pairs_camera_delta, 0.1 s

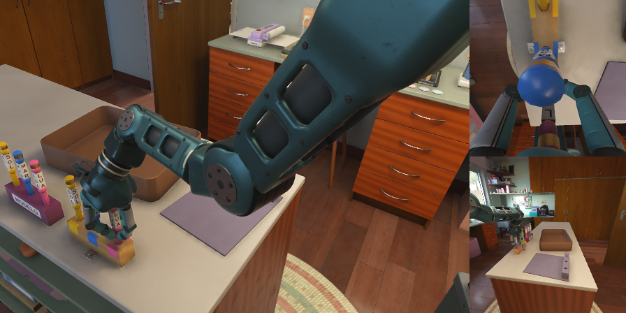R -240 153 698, -7 82 57, 89 -20 40, 5, tips 0 -11 152, 10 6 151, -9 5 152. Base. Camera 614, 6 -83 -56

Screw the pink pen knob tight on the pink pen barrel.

position x=+0 y=+2 z=+1 rotation rx=-0.1 ry=+0.0 rz=-0.4 grip=+13 thumb thumb_x=+0 thumb_y=+24 thumb_z=-14 index index_x=-26 index_y=-15 index_z=-20 middle middle_x=+28 middle_y=-17 middle_z=-22 | base forward=+0 left=+0 turn_left=+0.0
